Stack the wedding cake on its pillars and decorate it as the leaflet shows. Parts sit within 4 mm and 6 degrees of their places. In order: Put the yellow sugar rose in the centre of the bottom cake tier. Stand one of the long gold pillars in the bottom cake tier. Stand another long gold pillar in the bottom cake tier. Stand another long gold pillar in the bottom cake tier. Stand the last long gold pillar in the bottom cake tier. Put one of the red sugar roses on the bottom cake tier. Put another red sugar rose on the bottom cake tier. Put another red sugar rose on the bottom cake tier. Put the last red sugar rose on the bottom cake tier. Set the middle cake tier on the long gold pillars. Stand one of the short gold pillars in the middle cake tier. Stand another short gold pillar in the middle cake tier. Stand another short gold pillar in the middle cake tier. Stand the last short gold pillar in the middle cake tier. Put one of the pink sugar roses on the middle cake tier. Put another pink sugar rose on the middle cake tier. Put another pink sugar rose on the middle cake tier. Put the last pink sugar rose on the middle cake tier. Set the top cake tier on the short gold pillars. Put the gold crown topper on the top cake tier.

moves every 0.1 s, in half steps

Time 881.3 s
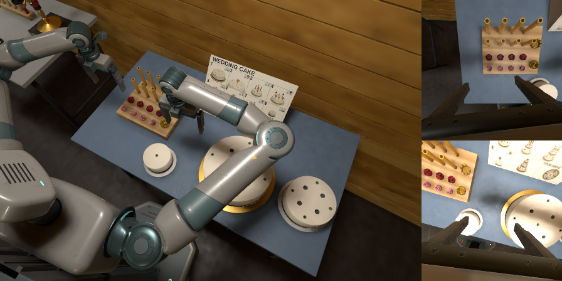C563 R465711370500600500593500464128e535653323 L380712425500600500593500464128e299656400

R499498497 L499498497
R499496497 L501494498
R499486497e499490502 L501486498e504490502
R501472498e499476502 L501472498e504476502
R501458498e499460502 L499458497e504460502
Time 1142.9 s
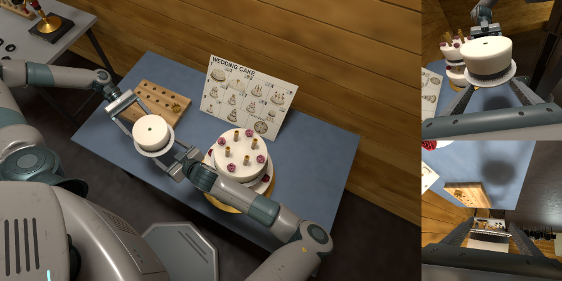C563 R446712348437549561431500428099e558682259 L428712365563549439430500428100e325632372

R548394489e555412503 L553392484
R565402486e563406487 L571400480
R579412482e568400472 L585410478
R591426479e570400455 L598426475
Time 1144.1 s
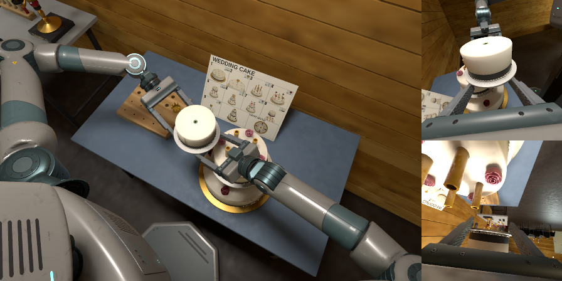C563 R490687339437548561431500428100e585633236 L473687356562549439430500429100e347634387

R572482487501504498500e513448457 L573482483500500500500
R581480485e516508429 L583480482
R593478480e517556405 L596478479
R606476477e514564402 L607478474
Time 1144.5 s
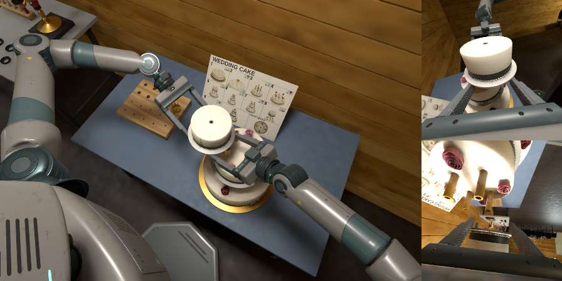C563 R503685337438549561430500429099e588629226 L486685354562549438430500429100e359634392

R612478474e507558407 L615478473e617494535
R612482474e504548417 L615482473e616498527
R606490477e499542430 L608490476e616498523
R583514482502502501500e498540450 L586512481e597512513
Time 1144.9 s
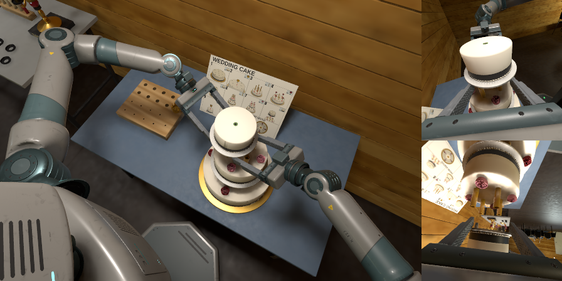C563 R522683333438549561430500429099e589637212 L504683350562549438429500429100e377633396

R558534487e496540469 L561534486501500498500e572524508
R530544493e496536487 L533542492e546528503
R513538496 L513538496
R501524498 L504524497
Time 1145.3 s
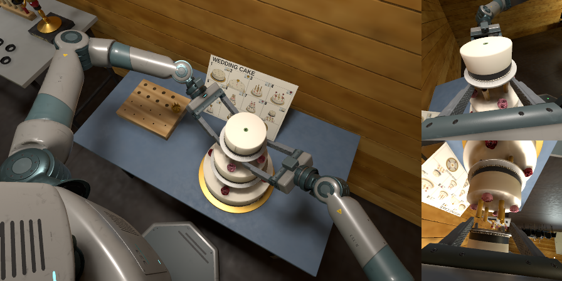C563 R528690332438548562430500429099e588643208 L511689349562548438429500429100e386636397

L499512497500500500500
hold
hold
L499496497
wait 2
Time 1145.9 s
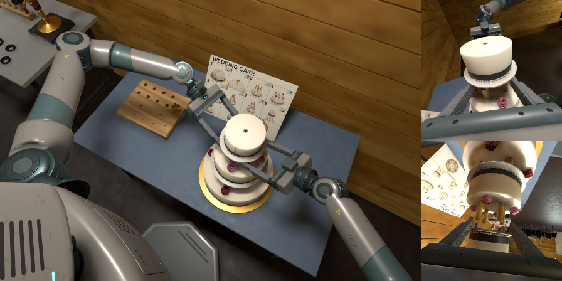C563 R528691332438549562429500429099e588644208 L511690349562549438429500430100e386637397

R497498501498500499500 L498500499496498498500
R497502501496500498500 L498504499
R497508501 L498512499496498496500
R497512501 L500516500
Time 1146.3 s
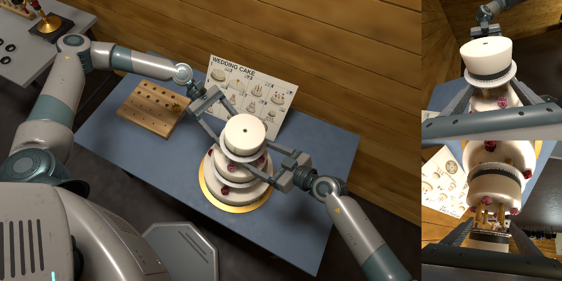C563 R528692332438550561430500429099e588643209 L511692349562547437429500429100e386639397

R497516501498502499500 L500518500
R498516499 L498516499
R498514499 L499514497500500500500
R498514499 L499514497
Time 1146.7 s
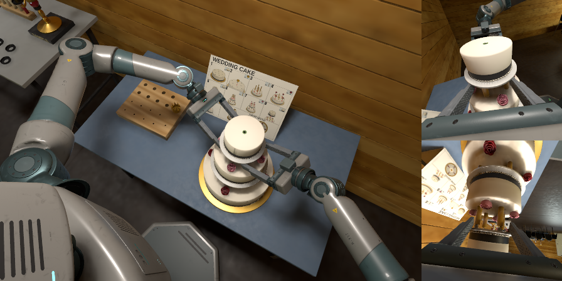C563 R528695332439551561429499429099e588644209 L511695349563546437429500429100e386642397

R498514499500500500500 L499514497
R498516499 L499514497
R498516499 L499516497
R496514498 L497514496
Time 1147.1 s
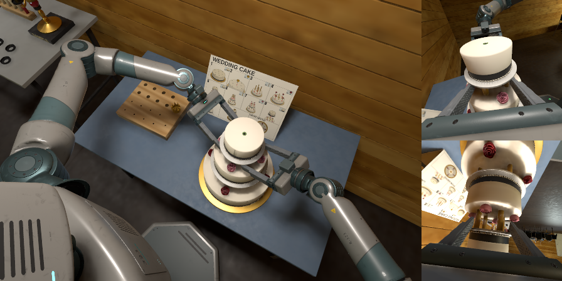C563 R528698332439551560429499429099e587646210 L511698349563546437429500429100e386644396

R496512498 L497512496
hold
L498504499
hold
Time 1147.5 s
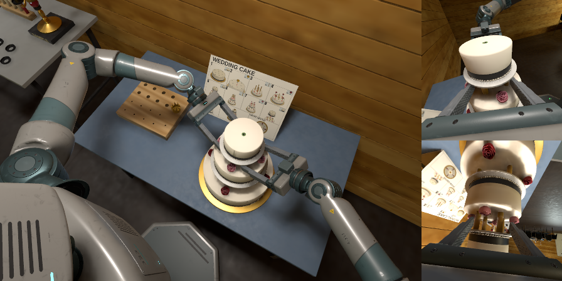C563 R527699332439551561429499429099e587647210 L511699349563546437429500429099e386645396

hold
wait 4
L496498498
hold
hold
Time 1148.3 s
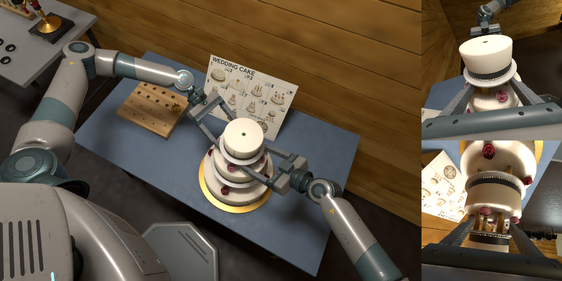C563 R527699332439551561429499429099e587647210 L510700349563546437429500429099e386646396

hold
R502498496 L495498502e502496501
R515498483 L481498515e485496499
R531498464 L465498534e468496497
R549500448499500497500 L448502550499496502500e454498494
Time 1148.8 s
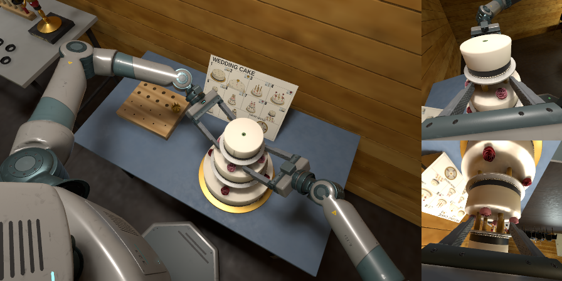C563 R530699330439551561429499429099e587647207 L508700352563546437429500429099e384645396

R558502438496500494500 L442506558500492504500e447494493
R562504435487500487500 L443516559498482513500
R564504436478500478500 L450528560496474521500
R563506438472500470500 L455536558496466525500
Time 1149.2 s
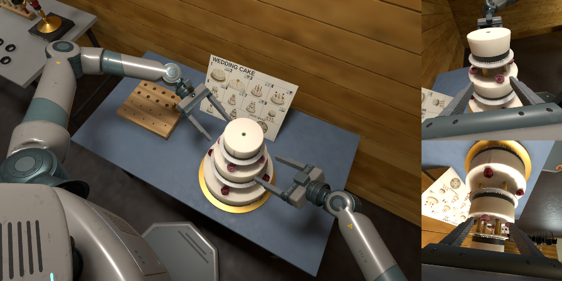C563 R539700320442558558429500429099e587643198 L499702361565549442435495424099e374643395

R563508438470498467500 L458538557495464527500
R564508436467498468500e506432496 L459538555496462529500e474464498
R565508434467498468500 L458538557496462529500e476458499
R567506435467500468500 L459538555496462529500
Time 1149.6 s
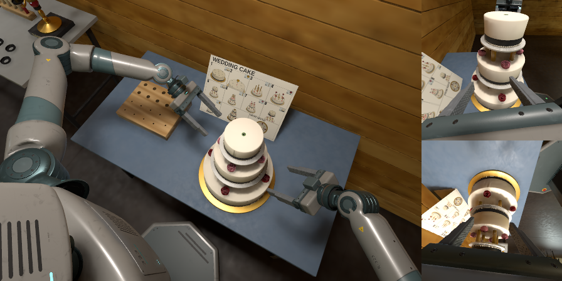C563 R550701310454576546430500429099e588633196 L493709371567558454454484412099e368638394

R567506435468500466500 L456540556496462529500
R567506435466500465500 L456540556496462529500
R567506433466498465500 L456540556496462529500
R567504433466498465500e501458512 L456538556496462529500
